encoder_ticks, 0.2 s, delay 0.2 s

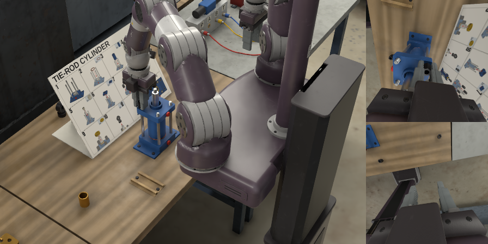R joints 46 5 28 124 0 24 -46, 248 -381 298, -1 1 -100, 0 -100 -1, 46. L joints -32 48 23 78 1 31 121, 445 -49 175, 0 -1 -100, 100 1 0, 16. Torso joints 881. Base. Camera -432 974 1321, 42 -60 -67, -82 -57 0
2569,2102,2368,3454,2047,2322,1530,46,1689,2590,2306,2938,2054,2405,3429,16,881,0,0,2048

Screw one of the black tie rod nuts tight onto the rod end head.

2571,2092,2388,3444,2048,2322,1527,46,1686,2603,2278,2962,2052,2396,2814,0,883,0,0,2048
